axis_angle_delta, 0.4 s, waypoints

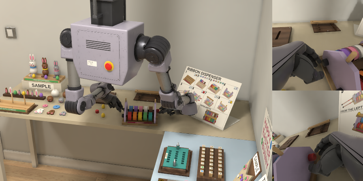R 516 -72 846, -28 85 -44, 96 29 -5, 37, tips 19 21 125, 23 72 125, 5 73 126, -11 40 66, -27 38 59. L 420 173 848, 4 -59 -81, -94 -30 17, 21, tips 15 -29 124, 22 -67 126, 5 -64 125, -11 -40 66, -27 -38 59. Base. Camera -1328 -777 1849, 83 40 -40, 43 -90 0

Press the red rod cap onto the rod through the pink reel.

right position: -0.7 1.5 0.1; rotation: 1.00 0.02 -0.06 0.3; gripper: 3.6; thumb: -0.3 0.1 0.0; index: 0.0 0.0 0.0; middle: 0.0 0.0 0.0; ring: 0.0 0.0 0.0; little: -0.1 0.0 0.0
left position: 0.0 0.0 0.0; gripper: 2.1; thumb: 0.0 0.0 0.0; index: 0.0 0.2 0.0; middle: 0.0 0.1 0.0; ring: 0.0 -0.1 -0.1; little: 0.0 0.0 0.0
base: 0.0 0.0 0.0
